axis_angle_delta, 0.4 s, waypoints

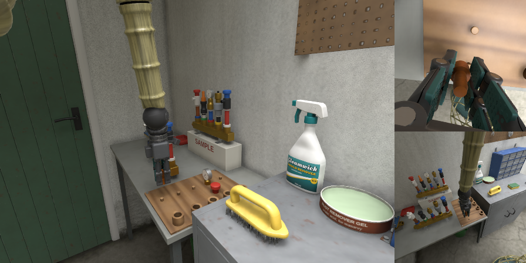R 623 -223 82, 0 -1 -100, -79 -61 0, 22. Camera 16 -543 449, 92 27 -28, 27 -96 -4

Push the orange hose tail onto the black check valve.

position: 9.0 9.4 7.0; rotation: 0.03 0.10 0.99 3.3; gripper: 0.0
